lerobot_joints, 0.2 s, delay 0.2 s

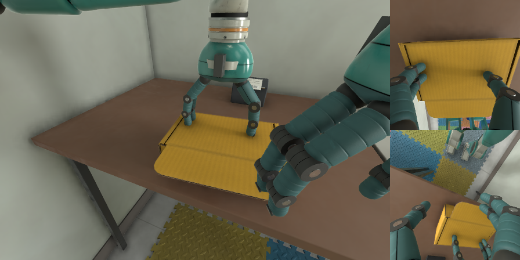R joints 76 49 -64 128 81 -87 -20, 323 -68 916, 0 13 -99, -39 91 12, 95, tips 0 -57 145, 12 55 147, -12 56 147. L joints 77 32 -60 86 73 -95 149, 484 57 874, -1 0 -100, -10 -100 0, 110, tips 0 64 146, 12 -63 147, -12 -63 147. Torso joints 477. Base. Head 16 34. Camera 192 24 1049, 80 23 -56, 27 -96 0
{"right_j1.pos": 76.3, "right_j2.pos": 49.3, "right_j3.pos": -64.3, "right_j4.pos": 128.2, "right_j5.pos": 81.1, "right_j6.pos": -87.5, "right_j7.pos": -20.1, "right_grip.pos": 75, "right_thumb_x.pos": 0.0, "right_thumb_y.pos": -56.6, "right_thumb_z.pos": 145.4, "right_index_x.pos": 11.5, "right_index_y.pos": 55.3, "right_index_z.pos": 146.6, "right_middle_x.pos": -11.5, "right_middle_y.pos": 55.6, "right_middle_z.pos": 146.6, "left_j1.pos": 76.5, "left_j2.pos": 32.5, "left_j3.pos": -60.3, "left_j4.pos": 85.9, "left_j5.pos": 72.9, "left_j6.pos": -94.8, "left_j7.pos": 149.1, "left_grip.pos": 87, "left_thumb_x.pos": 0.0, "left_thumb_y.pos": 63.9, "left_thumb_z.pos": 146.1, "left_index_x.pos": 11.5, "left_index_y.pos": -63.1, "left_index_z.pos": 146.6, "left_middle_x.pos": -11.5, "left_middle_y.pos": -63.2, "left_middle_z.pos": 146.6, "t1.pos": 476.9, "forward.pos": 0.0, "left.pos": 0.0, "turn_left.pos": 0.0, "pan.pos": 15.9, "tilt.pos": 33.9}

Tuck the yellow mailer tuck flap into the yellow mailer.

{"right_j1.pos": 80.4, "right_j2.pos": 38.9, "right_j3.pos": -66.9, "right_j4.pos": 121.7, "right_j5.pos": 79.5, "right_j6.pos": -90.0, "right_j7.pos": -15.6, "right_grip.pos": 75, "right_thumb_x.pos": 0.0, "right_thumb_y.pos": -56.6, "right_thumb_z.pos": 145.4, "right_index_x.pos": 11.5, "right_index_y.pos": 55.5, "right_index_z.pos": 146.5, "right_middle_x.pos": -11.5, "right_middle_y.pos": 55.8, "right_middle_z.pos": 146.5, "left_j1.pos": 81.8, "left_j2.pos": 27.9, "left_j3.pos": -65.1, "left_j4.pos": 79.4, "left_j5.pos": 70.9, "left_j6.pos": -97.4, "left_j7.pos": 134.5, "left_grip.pos": 86, "left_thumb_x.pos": 0.0, "left_thumb_y.pos": 63.8, "left_thumb_z.pos": 145.1, "left_index_x.pos": 11.5, "left_index_y.pos": -63.0, "left_index_z.pos": 146.5, "left_middle_x.pos": -11.5, "left_middle_y.pos": -61.8, "left_middle_z.pos": 146.3, "t1.pos": 476.6, "forward.pos": 0.0, "left.pos": 0.0, "turn_left.pos": 0.0, "pan.pos": 15.8, "tilt.pos": 33.9}
